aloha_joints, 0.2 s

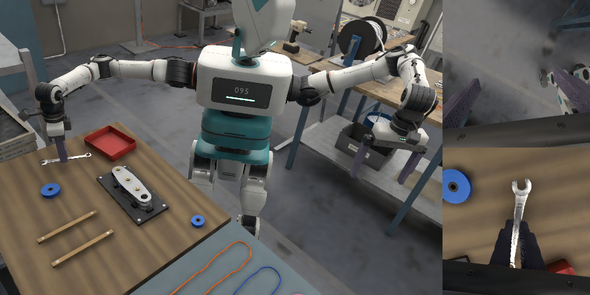R joints 124 102 -118 96 -97 96 57, 311 -599 50, 1 -1 -100, -88 -47 0, 13. L joints -11 125 19 96 124 -91 15, 398 429 242, 0 0 -100, 0 -100 0, 128. Torso joints 366. Base. Camera 1155 -7 845, -79 -3 -61, -11 99 9
[-0.200, 2.178, 0.325, 1.672, 2.169, -1.582, 0.269, 1.00, 2.172, 1.789, -2.053, 1.672, -1.696, 1.682, 0.991, 0.10, 0.366, 0.000, 0.000, 0.000]

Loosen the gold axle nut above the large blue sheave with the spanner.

[-0.200, 2.178, 0.325, 1.672, 2.169, -1.582, 0.269, 1.00, 2.160, 1.782, -1.992, 1.834, -1.650, 1.749, 1.137, 0.00, 0.366, 0.000, 0.000, 0.000]
